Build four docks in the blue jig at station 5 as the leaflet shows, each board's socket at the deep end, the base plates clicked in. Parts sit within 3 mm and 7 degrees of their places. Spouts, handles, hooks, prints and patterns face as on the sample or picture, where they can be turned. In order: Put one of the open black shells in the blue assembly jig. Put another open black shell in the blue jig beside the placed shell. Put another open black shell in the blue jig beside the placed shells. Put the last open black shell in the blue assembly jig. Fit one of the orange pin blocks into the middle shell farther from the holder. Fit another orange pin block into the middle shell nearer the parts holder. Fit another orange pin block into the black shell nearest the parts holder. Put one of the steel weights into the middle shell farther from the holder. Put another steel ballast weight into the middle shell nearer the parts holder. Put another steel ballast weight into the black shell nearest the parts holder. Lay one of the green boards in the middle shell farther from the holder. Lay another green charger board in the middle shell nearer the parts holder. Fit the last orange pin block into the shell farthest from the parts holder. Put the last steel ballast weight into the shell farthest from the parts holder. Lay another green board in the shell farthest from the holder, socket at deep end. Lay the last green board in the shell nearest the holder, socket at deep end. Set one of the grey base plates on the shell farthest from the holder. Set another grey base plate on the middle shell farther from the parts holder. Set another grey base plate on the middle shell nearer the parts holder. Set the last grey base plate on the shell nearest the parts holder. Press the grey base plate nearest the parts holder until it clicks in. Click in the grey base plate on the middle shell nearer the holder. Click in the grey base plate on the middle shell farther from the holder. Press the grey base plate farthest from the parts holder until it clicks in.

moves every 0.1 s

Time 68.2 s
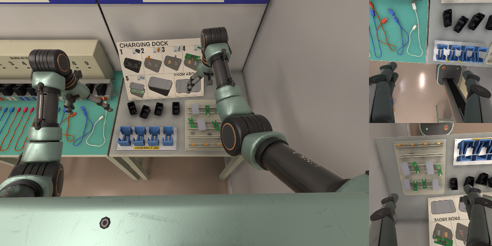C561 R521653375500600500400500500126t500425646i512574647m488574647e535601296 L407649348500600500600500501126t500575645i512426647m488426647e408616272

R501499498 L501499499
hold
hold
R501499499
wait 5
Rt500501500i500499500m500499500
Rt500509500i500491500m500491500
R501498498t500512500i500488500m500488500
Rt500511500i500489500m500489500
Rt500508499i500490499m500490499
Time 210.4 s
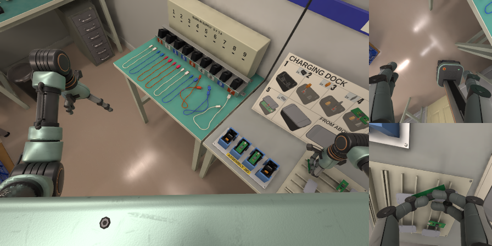C561 R632693302505600495549502587004t500488630i512511631m488507630e617601233 L406649348500600500600500501126t500575645i512426647m488426647e408616272

R462498516500466503500
R462498516501465503500
R463498515501464503500
R463498515501464503500
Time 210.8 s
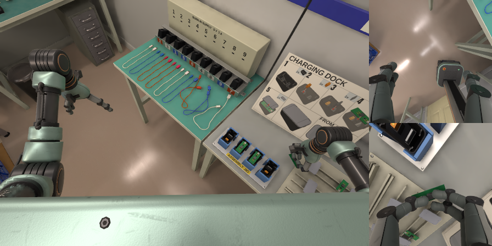C561 R617693309502600498500502600004t500488630i512511631m488507630e610609234 L406649348500600500600500501126t500575645i512426647m488426647e408616272

R464498515501464502500
R464498515501463502500
R463498515501462502500
R465498514502463502500
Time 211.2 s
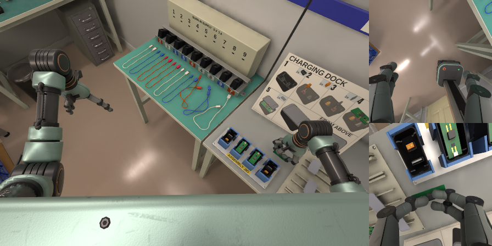C561 R602692316500600500450500587004t500488630i512511631m488507630e600616237 L406649348500600500600500501126t500575645i512426647m488426647e408616272

R464498515502462502500
R464498515502463501500
R464498515503464501500
R463498515503464501500
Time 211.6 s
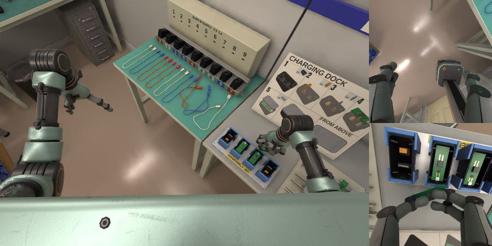C561 R587692322497600503413496550004t500488630i512511631m488507630e589622241 L406649348500600500600500501126t500575645i512426647m488426647e408616272

R462498516503463501500
R462498516503465500500
R461498516503466500500
R460498516503467500500
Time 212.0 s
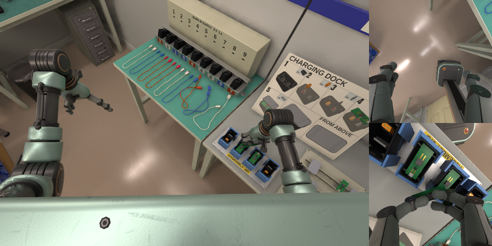C561 R572691329495600505400495503004t500488630i512511631m488507630e575626246 L407649348500600500600500501126t500575645i512426647m488426647e408616272

R460498517503468500500
R459499518504470500500
R460500517504474500500
R464501515503479499500
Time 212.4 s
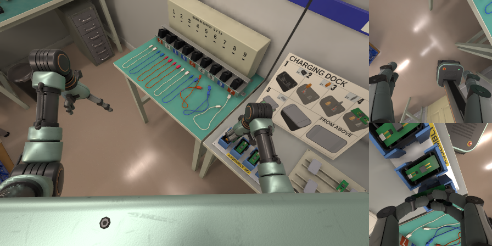C561 R555691337493599507407496464004t500488630i512511631m488507630e561628252 L407649348500600500600500501126t500575645i512426647m488426647e408616272

R474503510502486499500
R486506505501493500500
R496507500
hold
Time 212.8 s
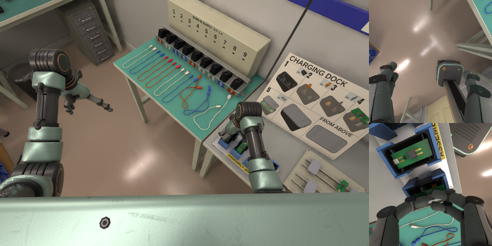C561 R550694339493599507411497455004t500488630i512511631m488507630e555627255 L407649348500600500600500501126t500575645i512426647m488426647e408616272

hold
hold
hold
hold
hold
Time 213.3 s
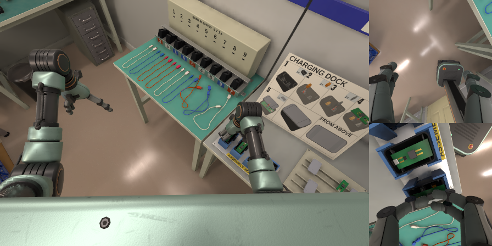C561 R550694339493599508411497455004t500488630i512511631m488507630e555627255 L407649348500600500600500501126t500575645i512426647m488426647e408616272

R502500500
hold
hold
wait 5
R501500498
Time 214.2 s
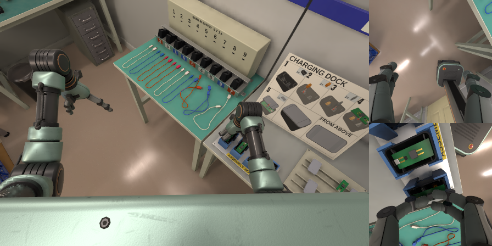C561 R550694339493599508411497455004t500488630i512511631m488507630e555627256 L407649348500600500600500501126t500575645i512426647m488426647e408616272

R502503498500499500500
R502505498
R501506499
R501504499
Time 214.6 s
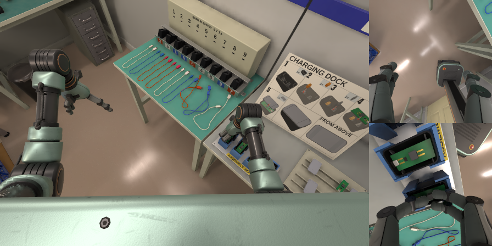C561 R551696339493599507411497454004t500488630i512511631m488507630e556627256 L407649348500600500600500501126t500575645i512426647m488426647e408616272

hold
hold
R500499499
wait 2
Rt500501499i500499499
Rt500499500i500499500
Rt500498500i500502500m500502500
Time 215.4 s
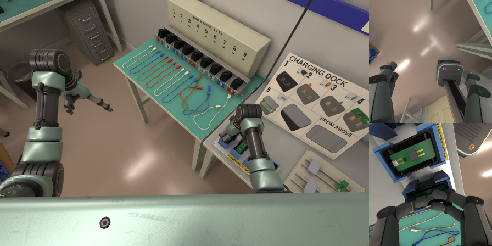C561 R551697339493599507411497454004t500488630i512511631m488507630e556627256 L407649348500600500600500501126t500575645i512426647m488426647e408616272

Rt500497500i500503500m500503500
Rt500495500i500506500m500508500
Ri500504500
Rt500498500m500505501
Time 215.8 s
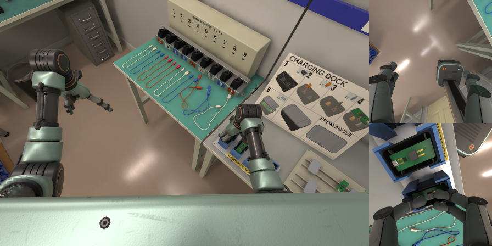C561 R551697339493599507411497454014t500483630i512515631m488513630e556627256 L407649348500600500600500501126t500575645i512426647m488426647e408616272

hold
R503496498
R508491495
R520489490
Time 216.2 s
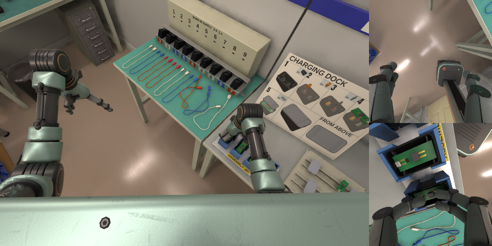C561 R552695339493599508411497454016t500483630i512516631m488515631e557627255 L407649348500600500600500501126t500575645i512426647m488426647e408616272

R534491483500501500500
R546495478
R553498475500501500500
R555499475500502500500
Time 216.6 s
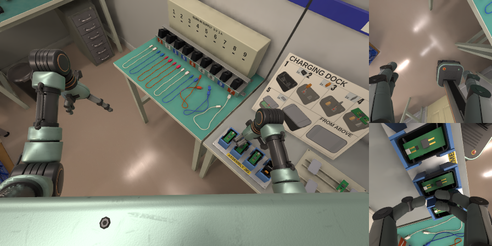C561 R569693331493599508411497455016t500483630i512516631m488515631e572627247 L407649348500600500600500501126t500575645i512426647m488426647e408616272

R554499475
R553499476500502501500
R554499475500502500500
R554499475500502500500
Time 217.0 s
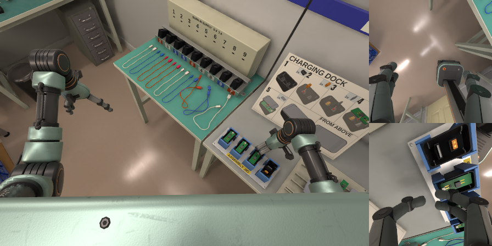C561 R591693321493599508409497458016t500483630i512516631m488515631e593620238 L406649348500600500600500501126t500575645i512426647m488426647e408616272

R554499474500502500500
R554499475500502500500
R554500474500502500500
R554500475500503500500
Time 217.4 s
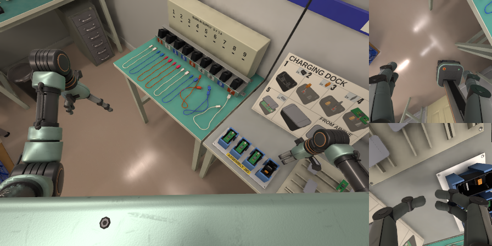C561 R613693310493599508408497461016t500483630i512516631m488515631e611607231 L406649348500600500600500501126t500575645i512426647m488426647e408616272

R553499475
R554498475500502500500
R554499474500502500500
R553499475500502500500
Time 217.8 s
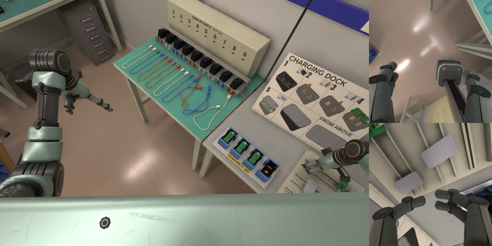C561 R635693300493599508407496464016t500483630i512516631m488515631e622594229 L406649348500600500600500501126t500575645i512426647m488426647e408616272

R553499475500502499500
R554500474
R553503475500501500500
R547508478500501500500
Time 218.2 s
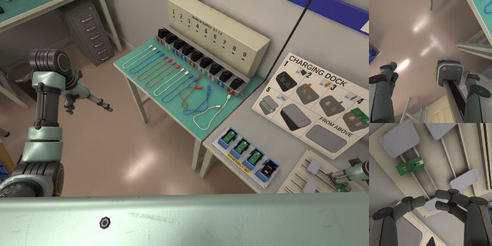C561 R657693290493599508406496466016t500483630i512516631m488515631e625589231 L406649348500600500600500501126t500575645i512426647m488426647e408616272

R538515481
R525518487500501499500
R511516493
R502510497
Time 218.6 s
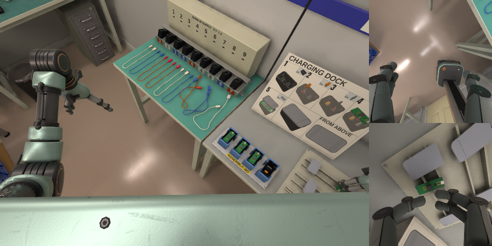C561 R668700285493599509406496467016t500483630i512516631m488515631e621596239 L406649348500600500600500501126t500575645i512426647m488426647e407616272

R500504498
hold
hold
R499499499
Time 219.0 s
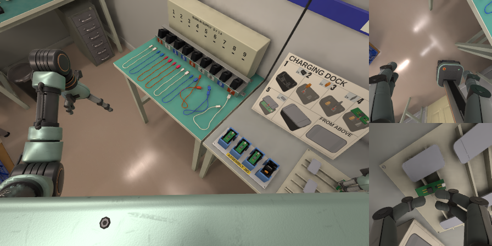C561 R669701285494599508406497467016t500483630i512516631m488515631e620597241 L406649348500600500600500501126t500575645i512426647m488426647e408616272

hold
hold
R499500499
R499504499
R499507499
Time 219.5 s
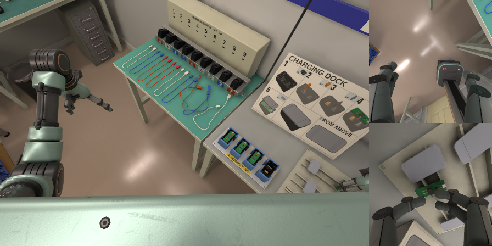C561 R669703285494599508406497467016t500483630i512516631m488515631e620598241 L406649348500600500600500501126t500575645i512426647m488426647e408616272

R499508499
R499507499
R500506499
R499504499
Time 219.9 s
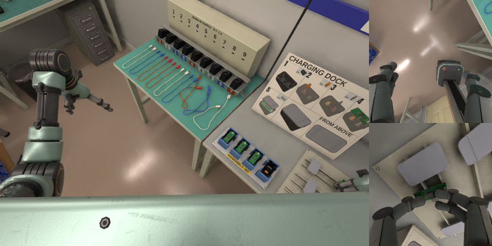C561 R669706284494599508406497467016t500483630i512516631m488515631e617600246 L406649348500600500600500501126t500575645i512426647m488426647e408616272

hold
hold
hold
Rt500507500i500494500m500495500
hold
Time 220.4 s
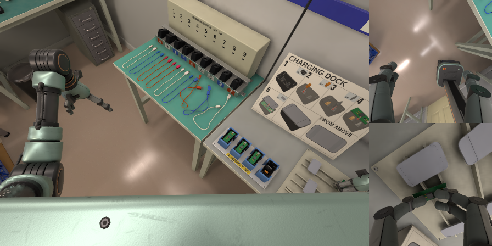C561 R669706284494599508406497467010t500486630i512513631m488513631e617601247 L406649348500600500600500501126t500575645i512426647m488426647e408616272

Rm500495500
Rt500504500i500494500m500495500
Rt500499499i500499499m500495500
Rm500495500
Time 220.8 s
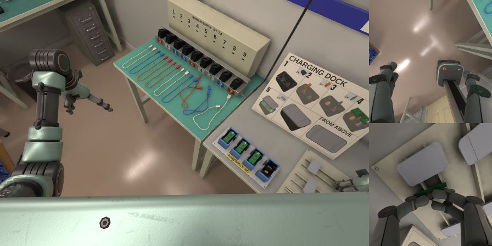C561 R669706284494599508406497467004t500488630i512511632m488508631e617601247 L406649348500600500600500501126t500575645i512426647m488426647e408616272

Rt500501498i500497498m500500499
Rt500503499m500501499
R500494499i500497499
R499486499t500502499
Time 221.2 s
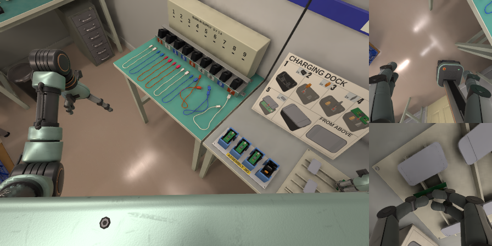C561 R669705284494599508406497467004t500488630i512511631m488508630e617600246 L406649348500600500600500501126t500575645i512426647m488426647e408616272

R494479500500503500500
R485476501499508500500
R478475502499514501500
R471480504498521501500
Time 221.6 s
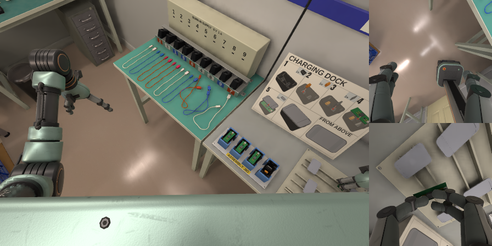C561 R663696285495600507402496480004t500488630i512511631m488508630e623592233 L406649348500600500600500501126t500575645i512426647m488426647e407616272

R466486506498528501500
R464491506497533501500
R464494505497537502500
R465496505497539501500
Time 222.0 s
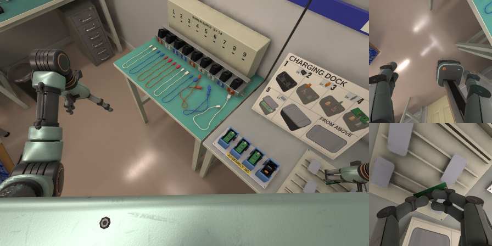C561 R649693288497600505404495527004t500488630i512511631m488508630e627586227 L406649348500600500600500501126t500575645i512426647m488426647e408616272

R467497504497540500500
R467497504497542500500
R467497505497544500500
R466498505497545500500
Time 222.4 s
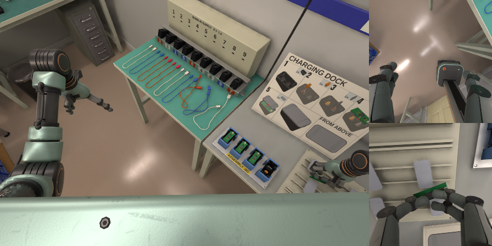C561 R635692290499600502436498576004t500488630i512511631m488508630e625587225 L406649348500600500600500501126t500575645i512426647m488426647e408616272

R467498505498545499500
R466498505498545498500
R466497504498545498500
R466497505499546498500
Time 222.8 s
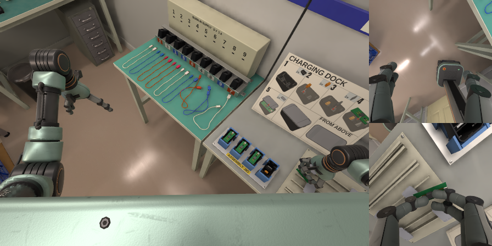C561 R622692293502600498493502600004t500488630i512511631m488508630e621594224 L406649348500600500600500501126t500575645i512426647m488426647e408616272

R466498504499545497500
R465498505499544497500
R465498505499543497500
R463498506500543496500
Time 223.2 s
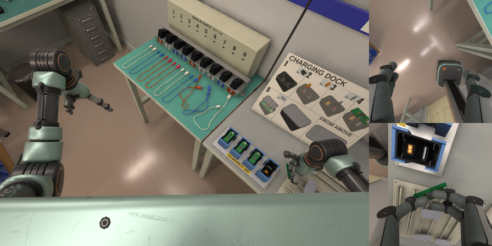C561 R608691295504600495552502585004t500488630i512511631m488508630e612605223 L406649348500600500600500501126t500575645i512426647m488426647e408616272

R461498505500540496500
R461499505500537496500
R464500505501530497500
R470502504501522497500
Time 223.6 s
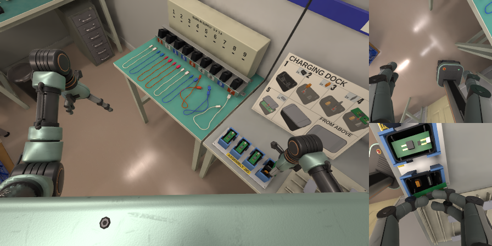C561 R593691298507600493586498552004t500488630i512511631m488508630e597616224 L407649348500600500600500501126t500575645i512426647m488426647e408616272

R482506502500512498500
R493507501500505500500
R499505499500501500500
R500501499
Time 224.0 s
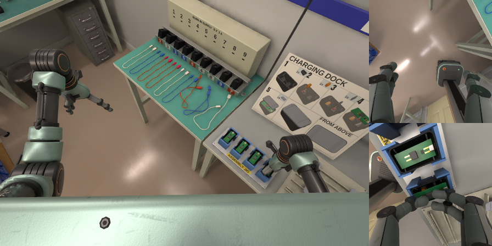C561 R590694298507599492589497545004t500488630i512511631m488508630e590620225 L407649348500600500600500501126t500575645i512426647m488426647e408616272

hold
hold
hold
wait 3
R500501499500501500500
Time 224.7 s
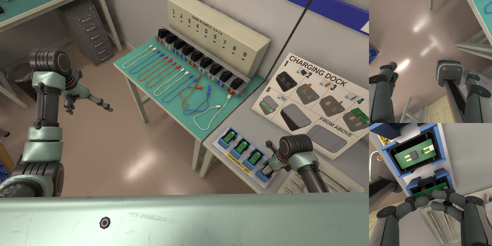C561 R590694298507599492589497545004t500488630i512511631m488508630e590620225 L406649348500600500600500501126t500575645i512426647m488426647e408616272

R500504499500502500500
R499506499500503500500
R500506499
R500505499
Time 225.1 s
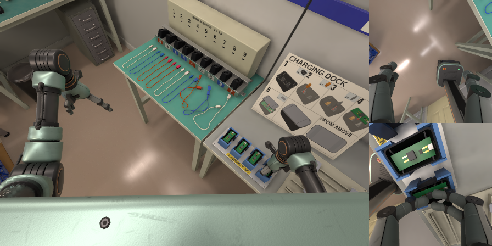C561 R590696298507599492590497542004t500488630i512511631m488508630e589621225 L406649348500600500600500501126t500575645i512426647m488426647e408616272

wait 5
Rt500501499i500498499
Rt500501500i500499500
R500498499t500499500i500501500m500501500
Rt500497500i500503500m500503500
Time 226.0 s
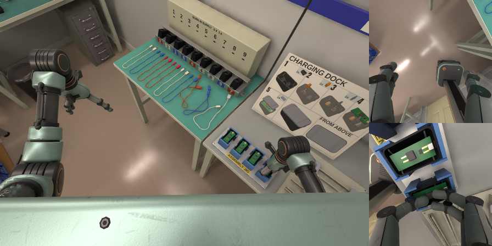C561 R590696298507599492590497543004t500488630i512511632m488508630e588621225 L407649348500600500600500501126t500575645i512426647m488426647e408616272

R502496499t500495500i500505500m500505500
R506491500501502500500t500491500i500509500m500510500
R513488501501505500500t500485500i500515499m500517500
R525490502501510500500t500486501i500514499m500517501
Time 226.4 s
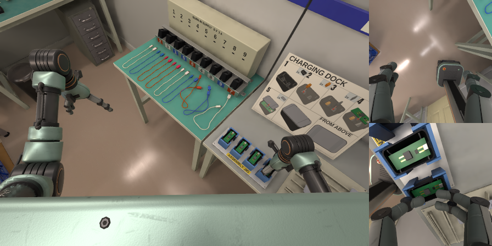C561 R592694299507599493592496540023t500479630i512520631m488518630e593619225 L407649348500600500600500501126t500575645i512426647m488426647e408616272

R533494503502515500500
R536496503502519500500
R532498503502520500500
R529499503502520500500t500500499
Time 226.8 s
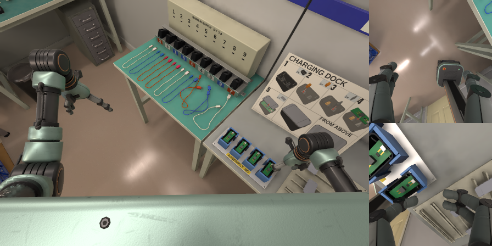C561 R605692300505600493599496517043t500469631i512529631m488529631e604612227 L406649348500600500600500501126t500575645i512426647m488426647e408616272

R527500503503520500500
R526499502503519499500
R525500501502519499500
R525500502502519500500
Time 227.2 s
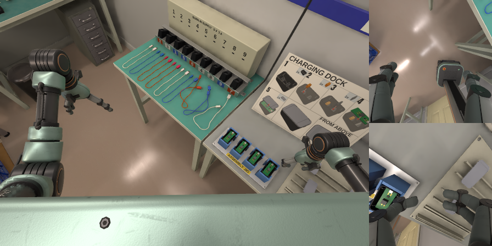C561 R616692301504600495599495489043t500469630i512530631m488529631e611607229 L406649348500600500600500501126t500575645i512426647m488426647e408616272

R526500502502520500500
R525499502502519500500
R526500502502519500500
R528500503502519500500
